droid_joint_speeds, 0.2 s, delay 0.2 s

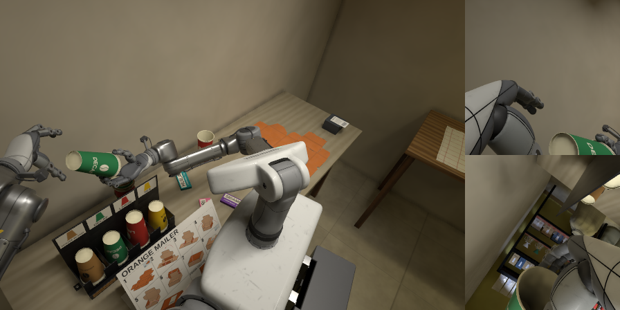R joints 40 57 -60 106 10 32 -124, 607 -79 467, 17 68 71, 9 71 -70, 74, tips 11 7 134, 25 98 136, 6 97 135, -11 95 131. L joints 62 57 -32 124 73 -51 49, 614 50 605, 8 -62 -78, -73 50 -47, 104, tips 9 10 133, 26 -112 135, 7 -112 135, -11 -44 71. Torso joints 883. Base. Camera 17 325 1164, 28 -67 -69, -87 -48 12

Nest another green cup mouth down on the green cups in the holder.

[0.00, 0.00, 0.00, 0.00, 0.00, 0.00, 0.00, 0.43, -0.001, 0.011, 0.000, 0.000, 0.000, 0.000, 0.000, 0.000, 0.000, 0.000, -0.005, 0.000, -0.16, -0.16, -0.09, 0.08, -0.36, 0.07, 0.15, 0.23, 0.003, -0.034, 0.002, -0.001, 0.036, 0.002, 0.000, 0.035, 0.000, 0.000, 0.000, 0.000, 0.000, 0.000, 0.000, 0.00]
